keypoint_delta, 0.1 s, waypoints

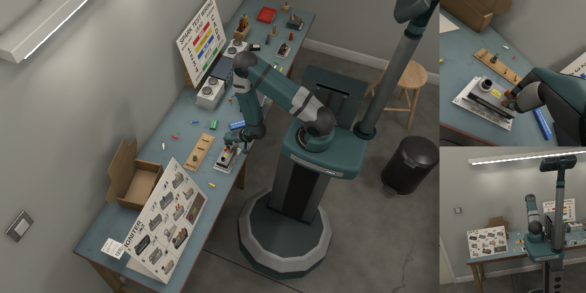R 46 1538 1061, -4 100 1, -85 -3 53, 0, tips 15 38 125, 16 56 126, 6 43 74. Base. Camera 1614, 0 82 57, 100 0 0

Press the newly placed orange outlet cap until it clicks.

R498501502505499498505500498t500501499i501500499m500500500 B499500500
